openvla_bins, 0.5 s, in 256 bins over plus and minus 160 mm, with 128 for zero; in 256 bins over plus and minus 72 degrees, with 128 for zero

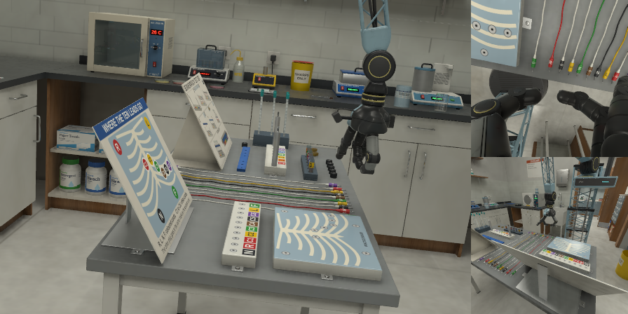R 336 34 1563, -10 96 25, -9 -26 96, 24, tips 0 -25 158, 30 118 163, 0 22 160, -30 118 163. Camera 1298, 9 -97 -24

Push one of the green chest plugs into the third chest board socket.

106 196 111 141 70 117 41 128 128 128 128 131 126 128 128 128 128 130 126
